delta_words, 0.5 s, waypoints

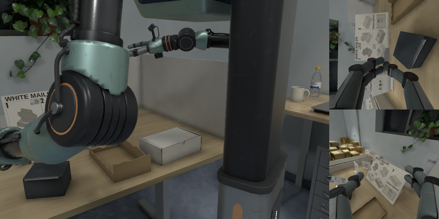R -144 55 1043, -96 20 19, 16 -16 97, 92, tips 0 -55 146, 12 54 147, -12 54 147. L -403 310 704, -23 40 89, 20 91 -36, 0, tips 0 6 146, 12 -8 146, -12 -7 147. Base. Camera 495, 0 27 96, 100 1 0

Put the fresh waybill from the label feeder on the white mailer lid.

R right 3 away 2 tipaway 0 open 1t500500500i500500500m500500500 L right 2 up 1 away 2 tipaway 0 open 1t500489494i500507497m500509497 B478428511
